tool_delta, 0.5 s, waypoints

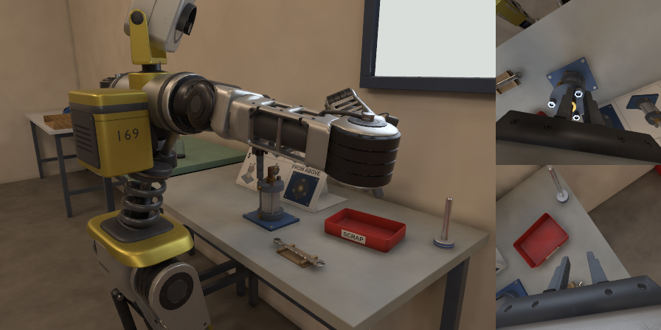R 276 275 776, 39 91 11, 28 0 -96, 32. L 32 323 1079, 0 100 0, 3 0 100, 20. Base. Camera 473, 0 26 96, 100 2 0

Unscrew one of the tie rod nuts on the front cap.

R500500500500500500500 L500500505500500506500
